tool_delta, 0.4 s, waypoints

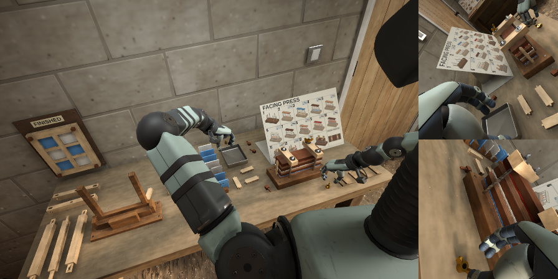R 429 726 596, 0 100 0, -75 0 67, 27, tips 13 19 104, 20 59 105, 5 59 105, -8 34 55. L 2 560 675, 0 100 0, -82 0 -57, 41, tips 13 -12 105, 20 -66 105, 5 -66 105, -8 -34 55. Base. Camera 779, -7 61 79, 99 12 0

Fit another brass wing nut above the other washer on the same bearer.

R500501543500500503501t500500500i500501500m500500500r500500500 L501500500500500500501t500500500i500500500m500500500r500500500 B500500500
